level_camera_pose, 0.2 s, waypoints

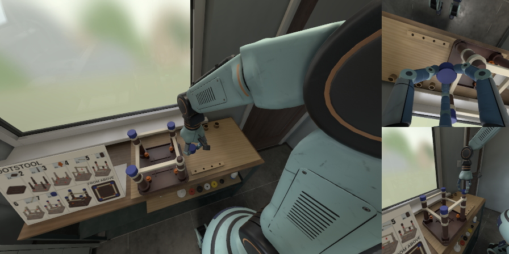R 7 497 317, 0 100 0, -100 0 -5, 33, tips 0 -21 145, 22 13 145, -22 13 145. Base. Camera 743, 0 75 66, 100 0 0
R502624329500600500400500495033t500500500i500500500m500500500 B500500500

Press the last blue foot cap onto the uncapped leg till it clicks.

R495615324501600499400500491019t500529483i462478472m537479472
